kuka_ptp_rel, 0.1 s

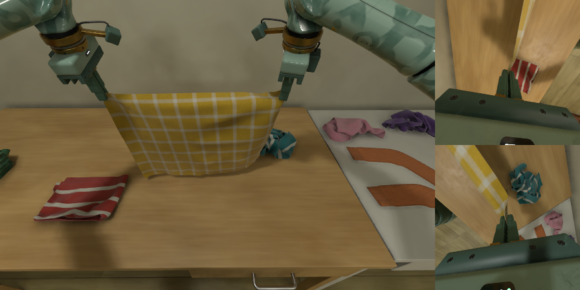R joints 100 28 -74 82 128 -132 28, 562 -166 1164, 18 -6 -98, 93 -31 19, 3. L joints 104 46 -81 85 128 -119 -10, 560 287 1164, 19 0 -98, -98 -1 -19, 2. Torso joints 369. Base. Head 0 45. Camera 136 0 1409, 71 0 -71, 0 -100 0

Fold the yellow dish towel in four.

R: PTP_REL {A1 -0.88, A2 0.66, A3 -0.05, A4 1.41, A5 -0.83, A6 0.70, A7 0.21}
R: GRIP(6.1)
L: PTP_REL {A1 -0.92, A2 0.67, A3 0.05, A4 1.33, A5 -0.95, A6 0.92, A7 0.10}
L: GRIP(2.7)
